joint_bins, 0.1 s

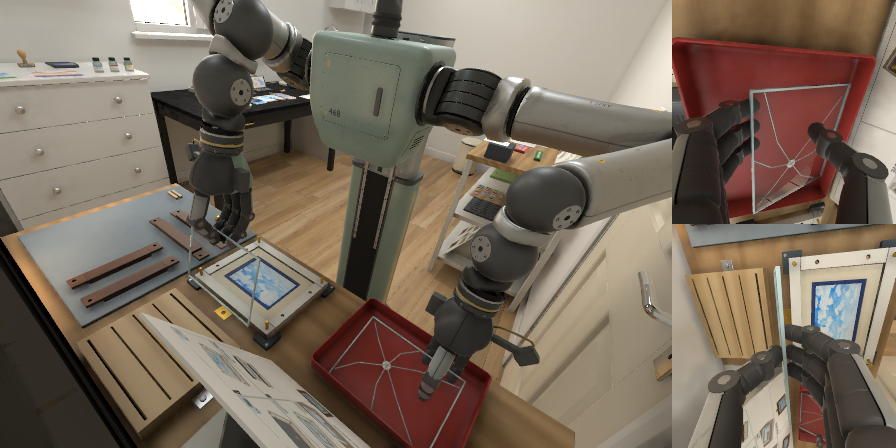R joints 122 5 -113 95 -67 21 -1, 533 20 177, 15 -1 -99, -99 -1 -15, 0, tips 0 -8 144, 23 8 146, 0 7 146, -23 7 146. L joints 117 83 -126 125 -71 -10 -53, 433 407 50, 22 -1 -97, 97 -4 22, 49, tips 0 34 145, 23 -33 147, 0 -33 147, -23 -33 147. Torso joints 691. Base. Camera 763 404 498, -69 -46 -56, -60 79 11

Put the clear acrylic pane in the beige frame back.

130 130 130 139 128 120 137 0 128 128 128 128 128 128 128 128 128 128 128 128 125 129 128 128 131 126 126 101 128 128 128 128 128 128 128 128 128 128 128 128 128 128 128 128
